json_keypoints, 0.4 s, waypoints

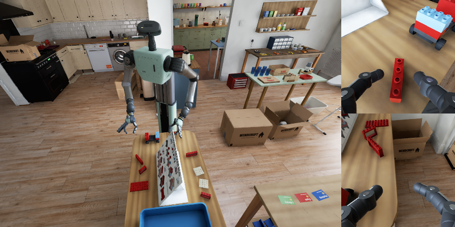R 461 -37 919, 70 44 -57, 55 -84 3, 47, tips 0 -33 144, 23 102 129, 0 31 146, -23 102 129. L 227 262 840, 81 -18 -56, -25 -97 -4, 45, tips 0 33 145, 23 -103 129, 0 -29 146, -23 -98 133. Base. Camera 1146 782 1883, -69 -40 -61, -48 88 -3
{"right": {"points": [376.6, -89.4, 987.4, 442.4, -9.3, 918.4, 478.7, -65.0, 920.5], "thumb": [0.0, -33.0, 144.4], "index": [23.0, 102.4, 129.3], "middle": [0.0, 31.3, 146.4], "ring": [-23.0, 102.4, 129.3]}, "left": {"points": [130.2, 283.8, 907.5, 219.3, 230.5, 839.2, 235.2, 293.3, 841.7], "thumb": [0.0, 33.1, 144.8], "index": [23.0, -102.7, 129.2], "middle": [0.0, -29.5, 146.4], "ring": [-23.0, -98.1, 133.1]}, "base": [0.0, 0.0, 0.000]}

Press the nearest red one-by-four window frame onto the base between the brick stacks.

{"right": {"points": [376.4, -89.4, 987.4, 442.1, -9.1, 918.4, 478.7, -65.3, 920.6], "thumb": [0.0, -33.3, 144.3], "index": [23.0, 102.8, 129.6], "middle": [0.0, 31.0, 146.3], "ring": [-23.0, 102.8, 129.6]}, "left": {"points": [129.1, 284.3, 905.1, 219.5, 234.2, 838.0, 233.8, 288.8, 840.3], "thumb": [0.0, 26.9, 144.9], "index": [23.0, -102.8, 129.0], "middle": [0.0, -24.3, 146.3], "ring": [-23.0, -101.6, 129.6]}, "base": [0.1, 0.0, 0.000]}
